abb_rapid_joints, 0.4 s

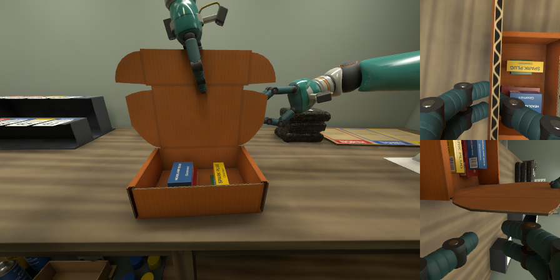R joints 69 54 -51 59 143 -75 -88, 577 -160 978, -1 92 -38, 0 38 92, 23, tips 0 -20 145, 12 19 146, -12 19 146. L joints 105 37 -70 71 103 -85 57, 544 0 1047, 1 -24 -97, -100 0 -1, 0, tips 0 8 144, 12 -6 146, -12 -6 145. Torso joints 469. Base. Head -2 23. Camera 198 -4 1056, 92 -4 -38, -4 -100 0
T_ROB_R: MoveAbsJ [68.8,53.9,-51.2,58.6,143.0,-74.7,-87.6], vmax, fine, tool0;
T_ROB_R: g_MoveTo 22.5;
T_ROB_R: Set_thumb [0.0,-20.2,145.3];
T_ROB_R: Set_index [11.5,19.4,146.5];
T_ROB_R: Set_middle [-11.5,19.3,146.4];
T_ROB_L: MoveAbsJ [105.2,36.9,-70.0,71.0,103.0,-85.3,57.5], vmax, fine, tool0;
T_ROB_L: g_MoveTo 0.0;
T_ROB_L: Set_thumb [0.0,7.7,143.9];
T_ROB_L: Set_index [11.5,-6.0,145.7];
T_ROB_L: Set_middle [-11.5,-5.7,144.9];
Set_torso [468.9];
Set_base [0.0,0.0,0.0];
Set_head [-2.4,22.5];

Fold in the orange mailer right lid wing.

T_ROB_R: MoveAbsJ [58.8,65.8,-47.6,84.5,142.4,-55.9,-78.3], vmax, fine, tool0;
T_ROB_R: g_MoveTo 22.8;
T_ROB_R: Set_thumb [0.0,-20.7,146.1];
T_ROB_R: Set_index [11.5,18.8,146.9];
T_ROB_R: Set_middle [-11.5,19.7,146.8];
T_ROB_L: MoveAbsJ [104.5,36.6,-70.7,71.0,102.5,-85.0,57.4], vmax, fine, tool0;
T_ROB_L: Set_thumb [0.0,-14.0,131.7];
T_ROB_L: Set_index [11.5,13.1,136.2];
T_ROB_L: Set_middle [-11.5,10.2,137.4];
Set_torso [467.6];
